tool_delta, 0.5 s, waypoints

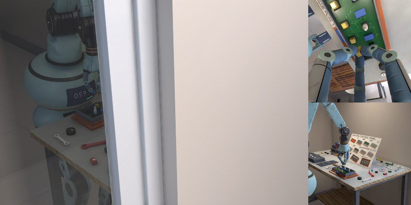R -243 795 1750, 0 100 2, -21 2 -98, 9, tips 0 -14 147, 10 5 146, -11 7 147. Base. Camera 905, -2 44 90, 100 4 0

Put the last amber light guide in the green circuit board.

R458522543499499514491t500507496i497498499m506493496 B500500500
